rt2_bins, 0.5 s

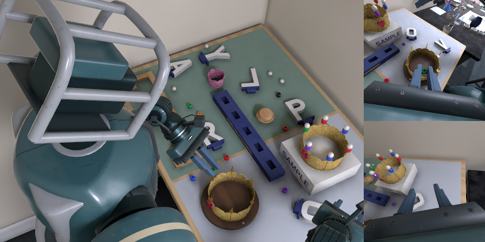R 559 -219 140, 73 35 -59, 43 -90 -1, 47. L 322 35 127, 41 -68 -61, -86 -51 -1, 15. Base. Camera -2 -488 1145, 25 55 -80, 90 -43 -1

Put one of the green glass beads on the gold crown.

0 128 128 128 128 128 128 147 128 128 123 128 128 128 255 128 128 128
